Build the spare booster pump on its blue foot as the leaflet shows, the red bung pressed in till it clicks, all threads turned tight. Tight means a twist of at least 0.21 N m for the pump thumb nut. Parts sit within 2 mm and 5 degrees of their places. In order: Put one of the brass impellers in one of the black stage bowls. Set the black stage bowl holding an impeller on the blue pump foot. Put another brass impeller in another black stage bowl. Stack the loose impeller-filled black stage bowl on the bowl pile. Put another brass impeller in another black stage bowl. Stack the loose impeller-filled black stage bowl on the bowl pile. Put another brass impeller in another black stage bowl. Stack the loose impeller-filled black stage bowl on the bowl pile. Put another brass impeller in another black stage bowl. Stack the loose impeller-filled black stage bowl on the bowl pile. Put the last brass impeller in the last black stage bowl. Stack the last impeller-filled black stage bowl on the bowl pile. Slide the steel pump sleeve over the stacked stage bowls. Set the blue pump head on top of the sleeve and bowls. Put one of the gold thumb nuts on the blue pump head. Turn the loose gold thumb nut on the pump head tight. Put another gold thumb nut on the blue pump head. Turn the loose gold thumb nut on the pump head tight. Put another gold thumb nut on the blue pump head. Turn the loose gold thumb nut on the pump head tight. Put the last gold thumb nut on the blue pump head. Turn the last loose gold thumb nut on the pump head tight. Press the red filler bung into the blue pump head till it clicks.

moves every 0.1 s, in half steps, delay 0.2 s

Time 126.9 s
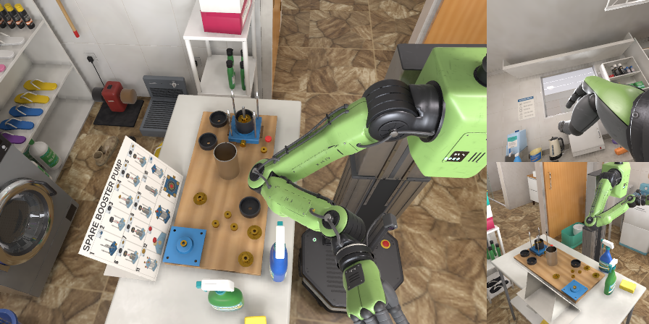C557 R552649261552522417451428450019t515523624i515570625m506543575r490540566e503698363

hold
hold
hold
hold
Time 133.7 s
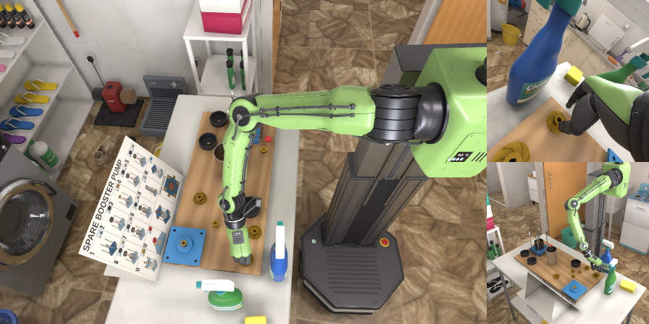C557 R482779338500600496509496401019t515523624i515570625m506543575r490540566e494672400

R500530500500528500500
R500526500500522500500
R500518500500514500500
R502510499500508500500
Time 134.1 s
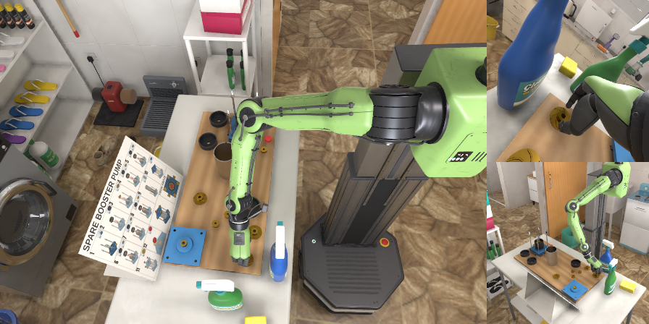C557 R482784339500600496492496400019t515523624i515570625m506543575r490540566e498678402

R500506500
R499502498
R501500497500500500500
hold
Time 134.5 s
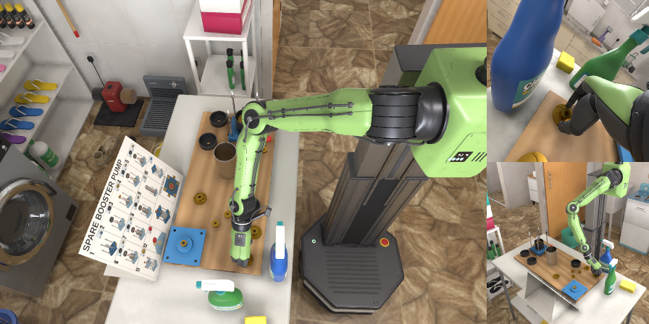C557 R482787339499600496484496401019t515523624i515570625m506543575r490540566e500681403

R500500500t500508500i500493500
Rt500502500i500499500
Rt501507499i501495499m500500498r500500498
Rt501508498i501493498m500500497r500500497
